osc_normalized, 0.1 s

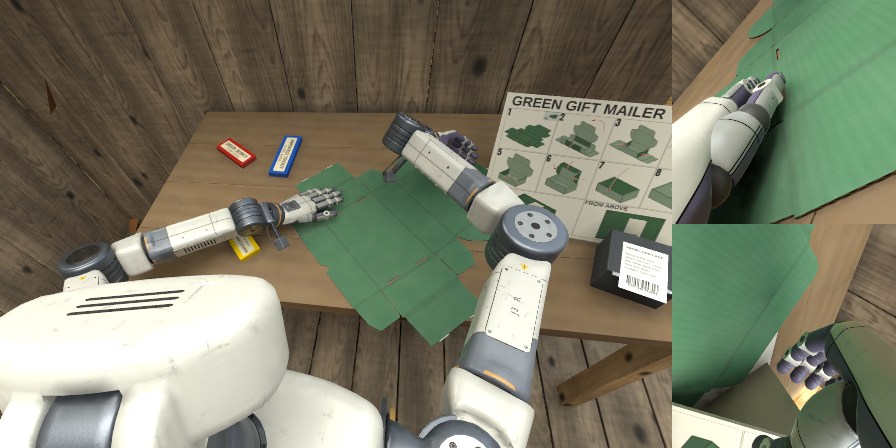R 690 -308 903, -20 -87 -45, 91 1 -42, 57, tips 15 11 124, 21 83 126, 4 83 125, -12 83 121, -28 85 109. L 601 78 757, 21 -19 -96, -69 67 -28, 32, tips 55 -104 74, 26 -146 94, 4 -157 98, -18 -147 95, -40 -123 86. Base. Camera 44 -145 1533, 58 17 -80, 15 -98 -10

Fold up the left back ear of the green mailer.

[0.000, 0.000, 0.000, 0.000, 0.000, 0.000, -0.19, 0.000, 0.000, 0.000, 0.000, 0.000, 0.000, 0.000, 0.000, 0.000, 0.000, 0.000, 0.000, 0.000, 0.000, 0.000, -0.004, -0.001, 0.071, 0.002, 0.006, 0.003, 0.44, 0.000, 0.000, 0.000, 0.005, 0.006, 0.002, 0.000, 0.000, 0.000, 0.001, 0.005, 0.007, 0.000, 0.000, 0.000, 0.000, 0.000, 0.000]
